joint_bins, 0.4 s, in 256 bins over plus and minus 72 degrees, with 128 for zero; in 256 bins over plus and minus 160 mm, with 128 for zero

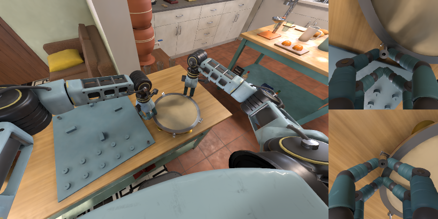R joints 52 47 -48 86 -115 100 58, 524 -302 62, 0 1 -100, -86 50 1, 8, tips 19 -12 130, 19 12 131, -19 5 130, -19 -5 130. L joints 92 8 -105 85 -86 76 -69, 447 -33 62, 0 1 -100, -82 -58 0, 8, tips 19 13 129, 19 -11 130, -19 -4 130, -19 5 130. Torso joints 683. Base. Head -18 54. Camera 124 -24 553, 55 -17 -82, -30 -95 0

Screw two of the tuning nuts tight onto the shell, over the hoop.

128 127 129 128 126 128 139 0 128 128 128 128 128 128 128 128 128 128 128 128 128 129 128 128 127 128 114 0 128 128 128 128 128 128 128 128 128 128 128 128 128 128 128 128 128 128
